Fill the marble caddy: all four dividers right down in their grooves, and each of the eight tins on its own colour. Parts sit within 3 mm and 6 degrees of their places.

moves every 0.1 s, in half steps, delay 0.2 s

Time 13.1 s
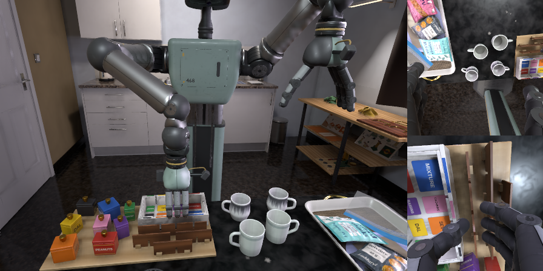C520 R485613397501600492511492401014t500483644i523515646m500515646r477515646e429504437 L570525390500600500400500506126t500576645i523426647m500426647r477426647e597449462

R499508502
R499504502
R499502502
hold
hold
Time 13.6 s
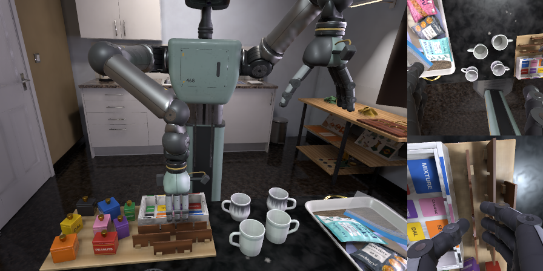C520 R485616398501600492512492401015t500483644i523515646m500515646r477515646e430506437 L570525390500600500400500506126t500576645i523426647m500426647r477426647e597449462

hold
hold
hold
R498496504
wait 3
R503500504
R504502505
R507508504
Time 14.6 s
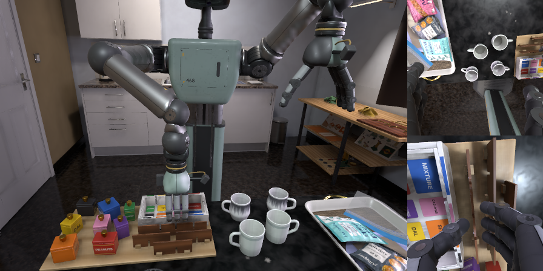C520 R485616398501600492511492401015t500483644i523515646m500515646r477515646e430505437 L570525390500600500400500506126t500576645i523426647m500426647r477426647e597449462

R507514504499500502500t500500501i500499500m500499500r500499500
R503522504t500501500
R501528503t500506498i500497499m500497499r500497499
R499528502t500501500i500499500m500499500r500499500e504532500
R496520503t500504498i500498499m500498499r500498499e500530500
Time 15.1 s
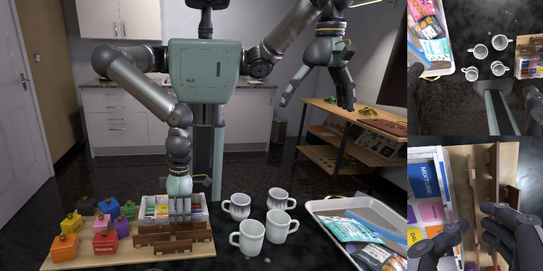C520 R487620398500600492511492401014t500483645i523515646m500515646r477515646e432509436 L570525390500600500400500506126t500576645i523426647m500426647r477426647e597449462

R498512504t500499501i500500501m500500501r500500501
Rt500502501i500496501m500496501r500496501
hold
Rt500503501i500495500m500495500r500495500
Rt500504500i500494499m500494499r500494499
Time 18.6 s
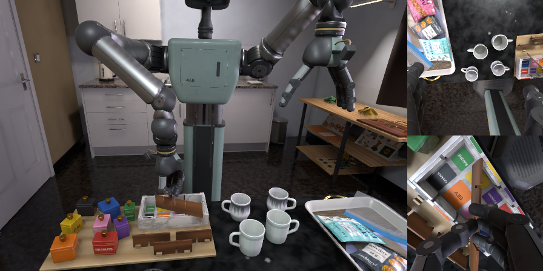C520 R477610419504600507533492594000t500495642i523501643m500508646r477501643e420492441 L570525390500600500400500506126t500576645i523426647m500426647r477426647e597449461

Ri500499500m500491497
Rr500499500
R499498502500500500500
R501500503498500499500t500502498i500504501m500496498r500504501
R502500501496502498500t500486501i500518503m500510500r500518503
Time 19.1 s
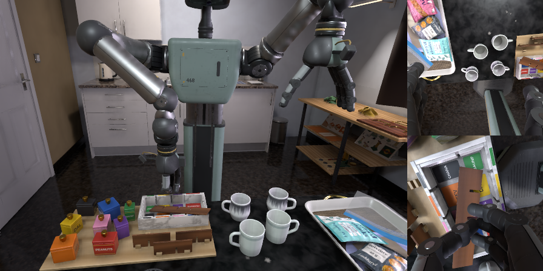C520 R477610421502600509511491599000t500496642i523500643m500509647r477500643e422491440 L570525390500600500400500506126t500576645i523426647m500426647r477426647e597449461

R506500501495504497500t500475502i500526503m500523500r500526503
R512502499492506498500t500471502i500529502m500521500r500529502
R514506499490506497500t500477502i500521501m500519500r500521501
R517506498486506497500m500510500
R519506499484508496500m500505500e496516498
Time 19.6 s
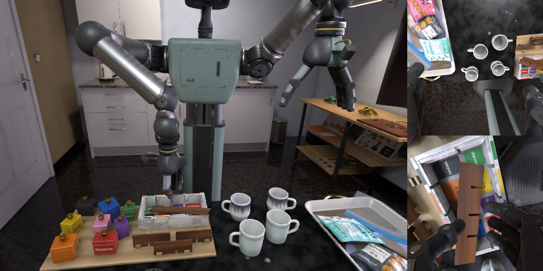C520 R479611420504600503514496599041t500471644i523529647m500529647r477529647e421492440 L570525390500600500400500506126t500576645i523426647m500426647r477426647e597449461

R520508497484510496500e488532498
R521508495482510495500t500499500e495532497
R522508496482510495500
R522508496482510495500
R524508497481510497500
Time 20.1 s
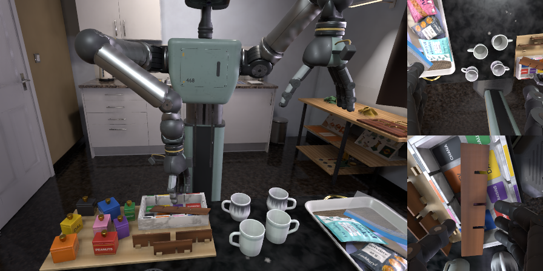C520 R485613418508599487523511597052t500465645i523534647m500534647r477534647e420498440 L570525390500600500400500506126t500576645i523426647m500426647r477426647e597449461

R522508498481510497500
R520506497484508496500
R516506500488508498500
R514504499489506499500
R510502499489504499500
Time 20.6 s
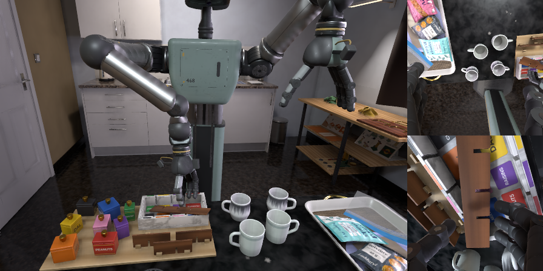C520 R491616417509596472532524592052t500465645i523534647m500534647r477534647e425502438 L570525390500600500400500506126t500576645i523426647m500426647r477426647e597449461

R506502501
R502500501498502499500
hold
hold
hold
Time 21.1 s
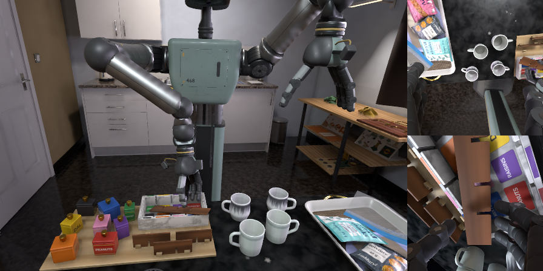C520 R493616416509594467534528590052t500465645i523534647m500534647r477534647e427503437 L570525390500600500400500506126t500576645i523426647m500426647r477426647e597449461

R500500504
R500504504497500501500
R500508504
R499510502499500502500
R498510499
R499508497
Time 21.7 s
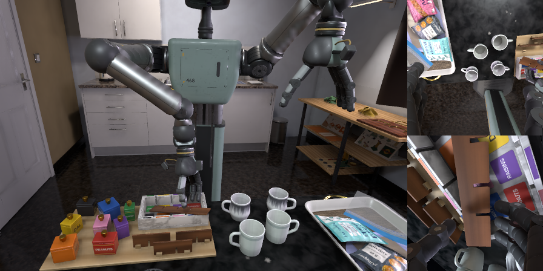C520 R493618417508594466534529589052t500465645i523534647m500534647r477534647e428504437 L570525390500600500400500506126t500576645i523426647m500426647r477426647e597449461

R501508498
R501508498
R500508500
R498508499
R498508499
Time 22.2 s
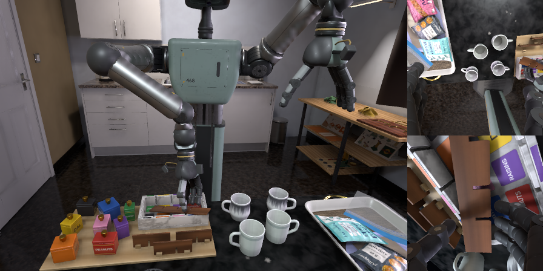C520 R493621416508594466534530589052t500465645i523534647m500534647r477534647e428506437 L570525390500600500400500506126t500576645i523426647m500426647r477426647e597449461

R500506500
R500504500
R500502500
hold
hold
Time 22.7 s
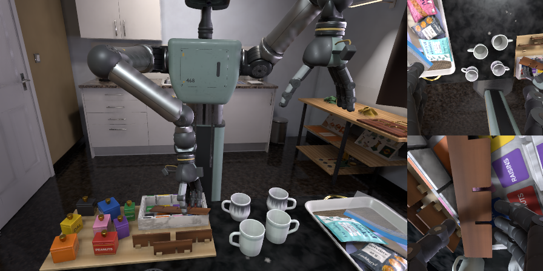C520 R493623415508594466534530589052t500465645i523534647m500534647r477534647e429508437 L570525390500600500400500506126t500576645i523426647m500426647r477426647e597449461

Rt500501500i500498500m500498500r500498500
Rt500505500i500495500m500495500r500495500
hold
Rt500505500i500495500m500495500r500495500
Ri500498500m500498500r500498500
Rt500501500
Rt500502500i500498500m500499500r500499500
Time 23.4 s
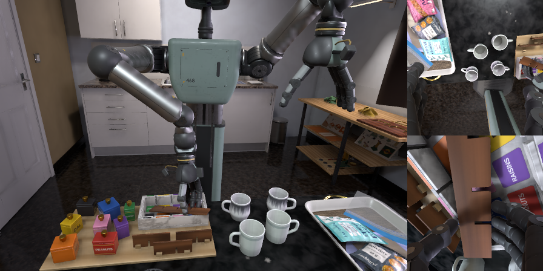C520 R493623415508594466534530589043t500469645i523529647m500529647r477529647e429508437 L570525390500600500400500506126t500576645i523426647m500426647r477426647e597449461

Rt500505499i500497499m500497499r500497499
R499496502t500503500i500497500m500497500r500497500
Rt500505500i500495500m500495500r500495500
R499494502t500504500i500495500
R499494502t500505500i500495500m500495500r500495500
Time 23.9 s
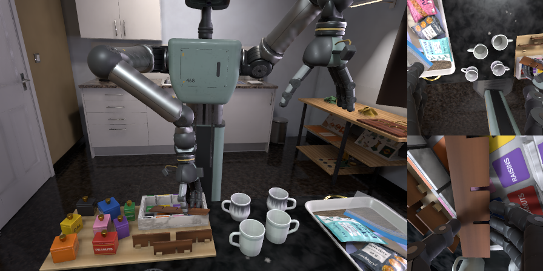C520 R493622415508594466534529589036t500472645i523527647m500526646r477526646e429508437 L570525390500600500400500506126t500576645i523426647m500426647r477426647e597449461

R497494501t500505500i500501500m500495500r500495500
R497490501t500505500i500502500m500495500r500495500
R499486502502498501500t500505500m500495500r500495500
R500484500507496504500t500505500m500495500r500495500
R500484500513492505500t500505500m500495500r500495500
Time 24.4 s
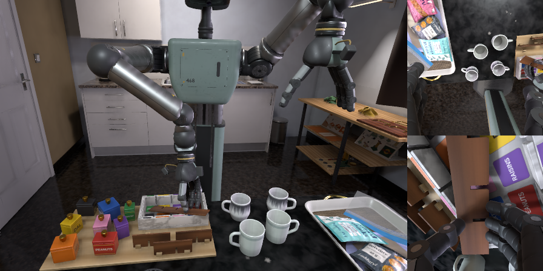C520 R493621415508594466534529589023t500479645i523524647m500520647r477519647e428506437 L570525390500600500400500506126t500576645i523426647m500426647r477426647e597449461

R501484498519490508500t500504500m500495500r500495500
R499484497522488510500t500504500m500495500r500495500e520480497
R501484498520486509500t500504500m500495500r500495500e524478497
R500486500518488509500t500504500m500495500r500495500e524486497
R499488502516490509500t500504500m500495500r500495500
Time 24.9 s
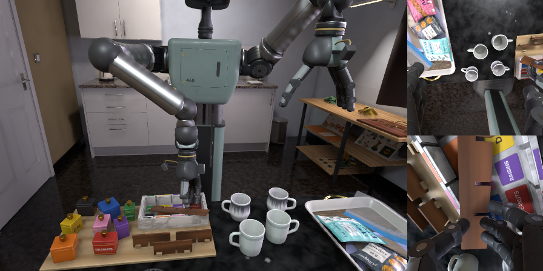C520 R493617414504598481524517596010t500485645i523525647m500513647r477512647e432501437 L570525390500600500400500506126t500576645i523426647m500426647r477426647e597449461

R500490500511494506500t500504500m500495500r500495500
R499496502505496503500t500504500m500495500r500495500
Rt500504500
Rt500504500
Rt500502499i500498500m500498499r500498499
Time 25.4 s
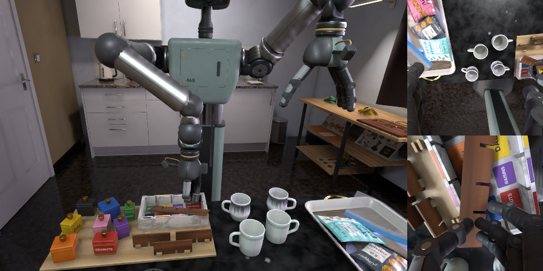C520 R493615414499600492516508598000t500490645i523525647m500506647r477505647e435500436 L570525390500600500400500506126t500576645i523426647m500426647r477426647e597449461

Rt500501500i500499500m500498499r500499500
Rt500503500i500495500
Ri500495500
R496500503i500495500
Ri500495500
Ri500495500r500501500
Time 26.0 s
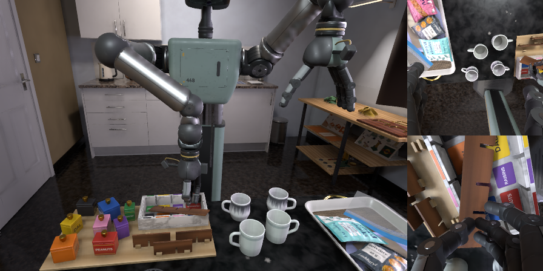C520 R493615414499600492517508598000t500492646i523520647m500507647r477503647e435500436 L570525390500600500400500506126t500576645i523426647m500426647r477426647e597449461

Ri500495500
Ri500495500
Rt500497499i500494500m500503499r500505500
R499500502498502499500t500493499i500499500m500506499r500509500
Rt500490499i500504500m500509499r500511500
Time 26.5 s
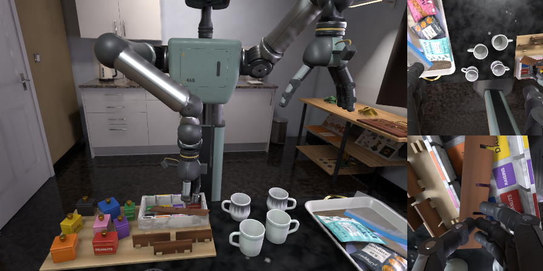C520 R493615414499600492517508598000t500492646i523513647m500507647r477505647e435500436 L570525390500600500400500506126t500576645i523426647m500426647r477426647e597449461

R499500502496504498500t500488500i500508500m500511500r500512500
R499500502495506497500t500487500i500511500m500512500r500512500
R498500504493506496500t500487500i500512500m500512500r500513500
R498500504491506495500t500487500i500512500m500512500r500513500
R499500502489506494500t500487500i500512500m500512500r500512500
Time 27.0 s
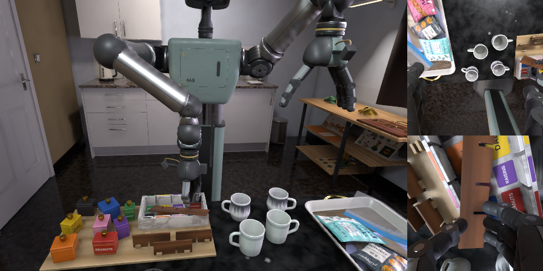C520 R493616414501599488521512597027t500477645i523522647m500522646r477521647e433500436 L570525390500600500400500506126t500576645i523426647m500426647r477426647e597449461

R499500502489508494500i500509500m500509500r500509500
R498502504492508493500
R499502502492508493500
R496502503489508494500
R498502504488508496500
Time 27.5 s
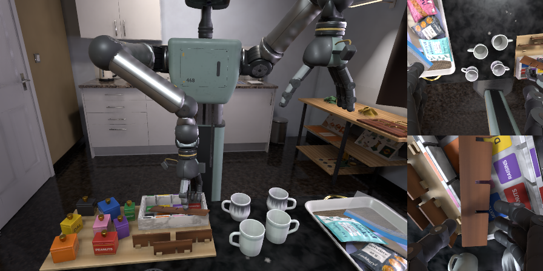C520 R493616414505598479528518594051t500465645i523534647m500534647r477534647e430502437 L570525390500600500400500506126t500576645i523426647m500426647r477426647e597449461

R499502502491506495500
R501500503493504496500
R499500502493504496500
R499500502495504497500
R498500504496504498500
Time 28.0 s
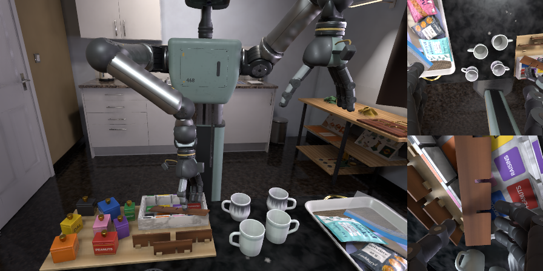C520 R493617414507595471535525591052t500464645i523534647m500534647r477534647e428503437 L570525390500600500400500506126t500576645i523426647m500426647r477426647e597449461

hold
hold
hold
R497500501
R496504500503500499500
R494508499504498497500
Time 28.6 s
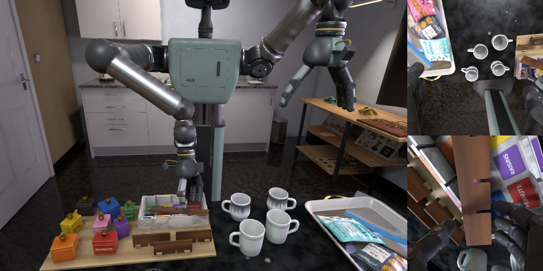C520 R493617414508595469536526590052t500464645i523534647m500534647r477534647e427504437 L570525390500600500400500506126t500576645i523426647m500426647r477426647e597449461

R496510500
R497510501
R500510500
R501510498
R501508498
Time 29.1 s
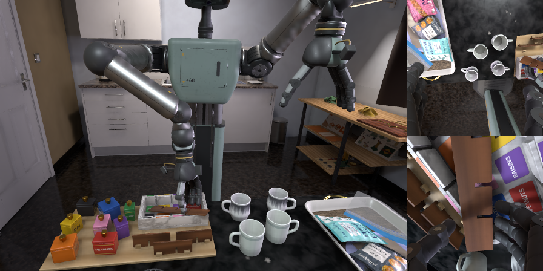C520 R493620413509595471536524590052t500464645i523534647m500534647r477534647e426506437 L570525390500600500400500506126t500576645i523426647m500426647r477426647e597449461

R500508500
R500508500
R500506500
R498506499
R498504499
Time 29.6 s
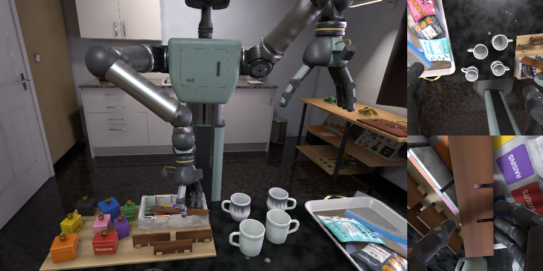C520 R493623413509595471536524590052t500464645i523534647m500534647r477534647e427508437 L570525390500600500400500506126t500576645i523426647m500426647r477426647e597449461

R498502499
R496498498
R496496495e504494497
R496496495
R498498499
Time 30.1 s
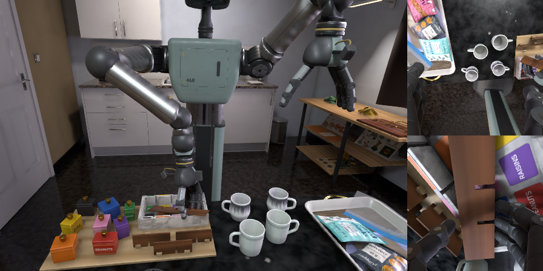C520 R493623412509595471536524590052t500464645i523534647m500534647r477534647e427508437 L570525390500600500400500506126t500576645i523426647m500426647r477426647e597449461

hold
hold
Rt500502500i500498500m500498500r500498500
Rt500505500i500495500m500495500r500495500
hold
Rt500505500i500495500m500495500r500495500
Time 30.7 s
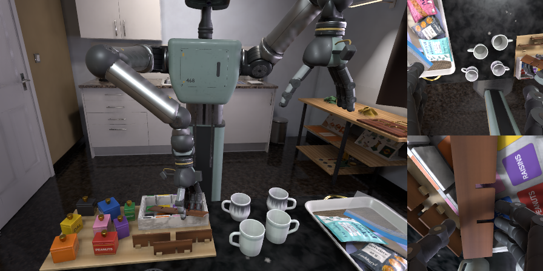C520 R492623411509595471536524590051t500465645i523534647m500533647r477533647e427508437 L570525390500600500400500506126t500576645i523426647m500426647r477426647e597449461

Ri500498500m500498500r500498500
Rt500506498i500497499m500498499r500498499
Rt500507498i500497499m500498499r500498499
Rt500508498i500495499m500496499r500496499
Rt500506499
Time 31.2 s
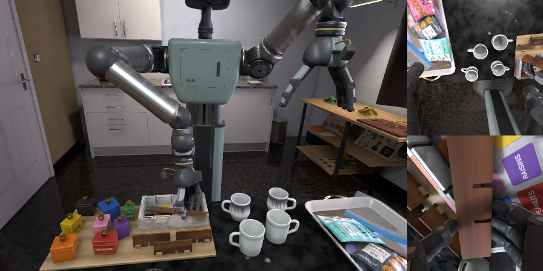C520 R493623411509595471536524590043t500469645i523530647m500529646r477529647e427508437 L570525390500600500400500506126t500576645i523426647m500426647r477426647e597449461

hold
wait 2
R499496502
R499494502
R499492502
hold
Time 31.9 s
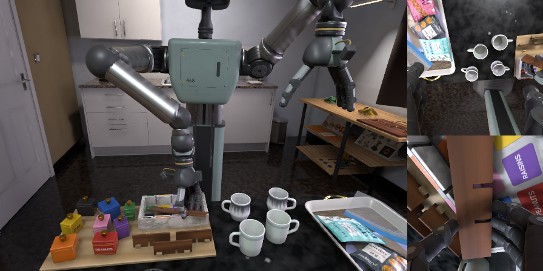C520 R493623411509595471536524590042t500470645i523530647m500529646r477528646e427507437 L570525390500600500400500506126t500576645i523426647m500426647r477426647e597449461

R499496502502500501500
R500492500t500505499i500497499m500498500r500498500
R500490500504498500500t500506499i500497500m500498500
R497486501511496501500t500505499m500497500r500497500
R497486501519492503500i500497500
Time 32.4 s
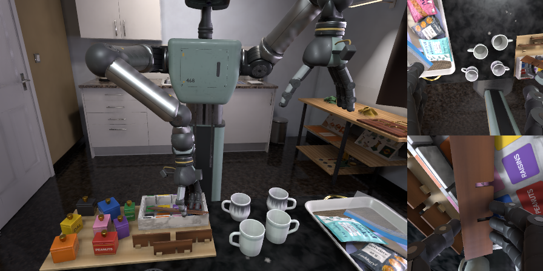C520 R493621411509596472536523591036t500473644i523527646m500527646r477526646e427506437 L570525390500600500400500506126t500576645i523426647m500426647r477426647e597449461

R498486499525488504500t500505499i500496499m500496499r500496499
R499486497529486504500
R499486497531486505500m500496499r500496499
R501488498528488506500
R500492500520492504500
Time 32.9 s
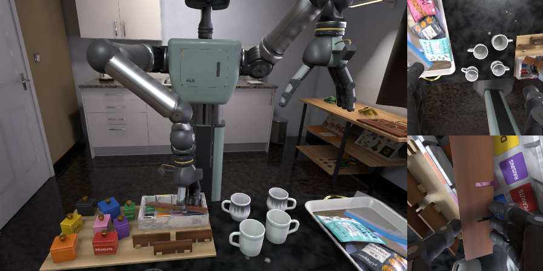C520 R492618411507600494526504597036t500473644i523527647m500526646r477526646e431503437 L570525390500600500400500506126t500576645i523426647m500426647r477426647e597449461

R499494502514494503500
R499496502508496502500
hold
hold
hold
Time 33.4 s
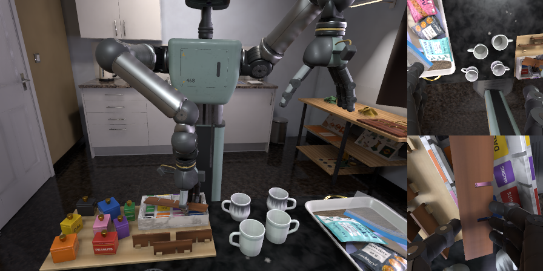C520 R493616411503599510519490598036t500473644i523527647m500526646r477526646e436503436 L570525390500600500400500506126t500576645i523426647m500426647r477426647e597449462

R496498507500498500500
R496498512502496501500
R497500519504492500500
R496500525505488498500
R495502531507486499500
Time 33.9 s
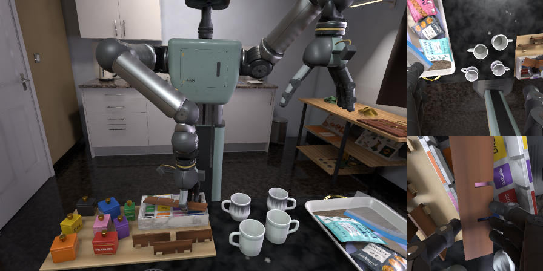C520 R492617413503599512516488598036t500473644i523527647m500526646r477526646e436503436 L570525390500600500400500506126t500576645i523426647m500426647r477426647e597449462

R494502536507484499500
R493504539509482500500e507496499
R492506541509482500500
R493506542509482500500
R493506542508484502500
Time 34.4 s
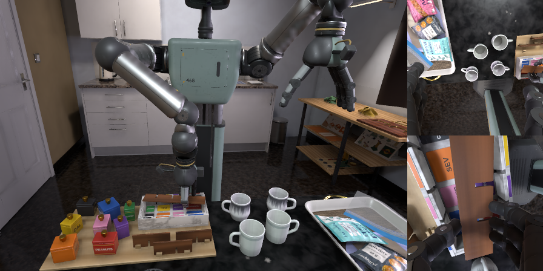C520 R491618422501598519501481598036t500473644i523527647m500526646r477526646e436502436 L570525390500600500400500506126t500576645i523426647m500426647r477426647e597449461

R494506540508486502500
R494508540506488501500
R493506535504490500500
R494504528504494500500
R496504520
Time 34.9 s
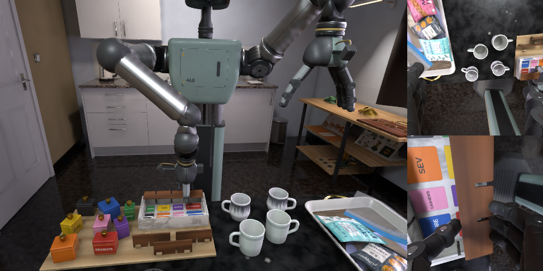C520 R489620432497597525489475596036t500473644i523527647m500526646r477526646e436503436 L570525390500600500400500506126t500576645i523426647m500426647r477426647e597449461

R498502512
R499502506
R498504504
hold
R499502502
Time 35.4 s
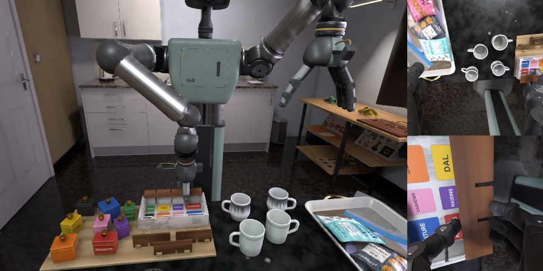C520 R489621435496596526488473596036t500473644i523527647m500526646r477526646e436504436 L570525390500600500400500506126t500576645i523426647m500426647r477426647e597449461

hold
hold
hold
R498500499502498501500
R499500497504498502500
R499500497506500501500
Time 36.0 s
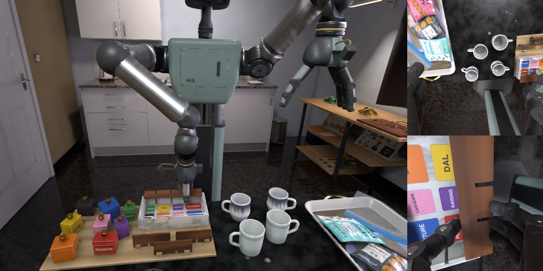C520 R489622435496596527488473596036t500473644i523527647m500526646r477526646e436505436 L570525390500600500400500506126t500576645i523426647m500426647r477426647e597449461

R501498498506500501500
R498500499
R499502502t500504499i500498499r500497499
Rt500501500i500499500m500499500r500499500
Rt500499500i500501500m500501500r500501500
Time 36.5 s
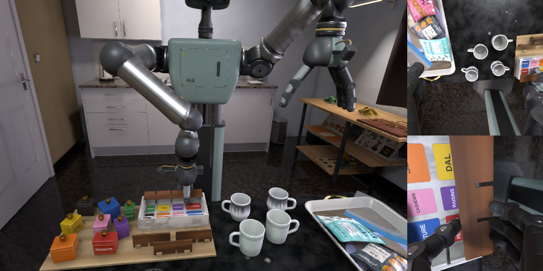C520 R489622434495595531487469594036t500473644i523527647m500526646r477526646e438506435 L570525390500600500400500506126t500576645i523426647m500426647r477426647e597449461

hold
Rt500499500i500502500m500501500r500501500
Rt500498500m500502500r500502500
Rt500496500i500504500m500504500r500504500
Rt500492500i500507500m500507500r500507500
Rt500491500i500508500m500508500r500508500
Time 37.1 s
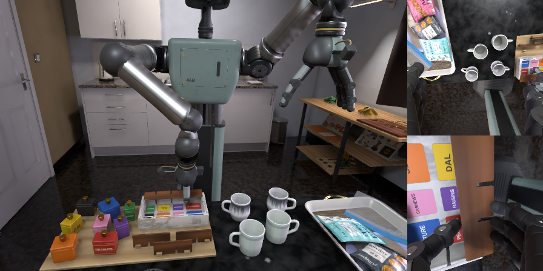C520 R489622434495595530487469594040t500471644i523529647m500529646r477528646e438506435 L570525390500600500400500506126t500576645i523426647m500426647r477426647e597449461

hold
Ri500503500
hold
hold
R497494501
R497490501
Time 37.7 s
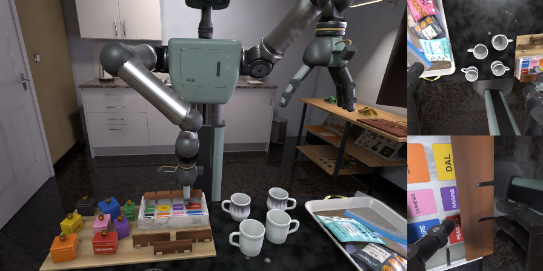C520 R489622434495595530487469594056t500463644i523536646m500536646r477536646e438506435 L570525390500600500400500506126t500576645i523426647m500426647r477426647e597449461

R499484502
R498478504
R498476504
R499476502
R499482502
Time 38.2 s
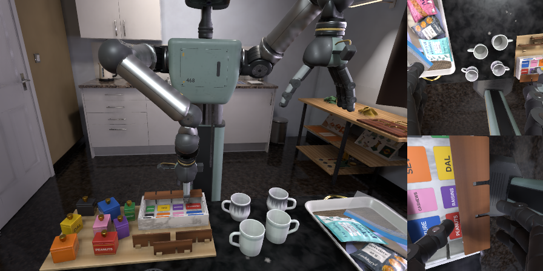C520 R489618434495595530487469594056t500462644i523536646m500536646r477536646e437503436 L570525390500600500400500506126t500576645i523426647m500426647r477426647e597449461

R499488502
hold
hold
R498498504
hold
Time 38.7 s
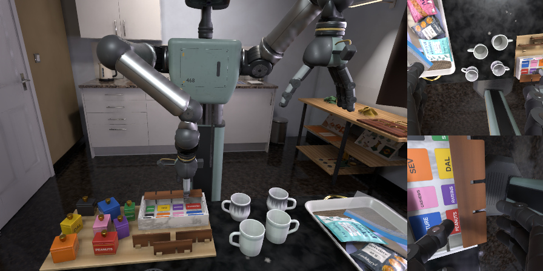C520 R489615434495595530487469594056t500462644i523536646m500536646r477536646e437501436 L570525390500600500400500506126t500576645i523426647m500426647r477426647e597449461

hold
R499488502e504486500 L498488504e494492494
R499472502e504470500 L498472504e494474494
R499458502e503460499 L498456504e494462494
R498454504e502458501 L498452504e492460493
R499456502e502460501 L498454504e492462493
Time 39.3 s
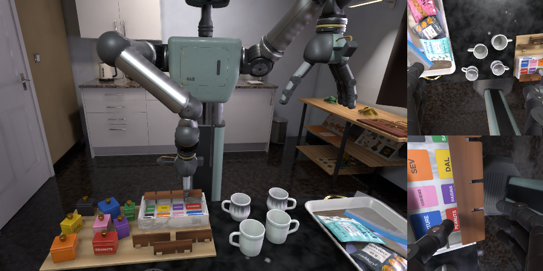C520 R489611434495595530487469594056t500462644i523536646m500536646r477536646e437495436 L570521390500600500400500506126t500576645i523426647m500426647r477426647e597444462

R499466502e503468499 L498466504e498466492
R499482502e504482497 L497482501e498480492
hold
L498500504
hold
